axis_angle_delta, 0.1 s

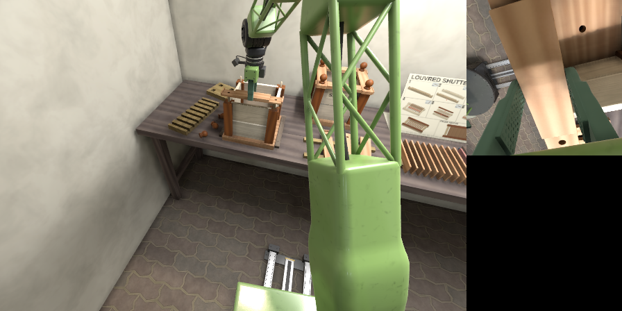R 833 268 254, 0 0 -100, 99 -12 0, 46. Base. Camera 20 208 723, 69 12 -71, 17 -99 0

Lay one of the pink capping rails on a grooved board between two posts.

position: 0.0 0.0 -1.1; rotation: -0.29 0.58 -0.76 0.1; gripper: 3.2
base: 0.0 0.0 0.0
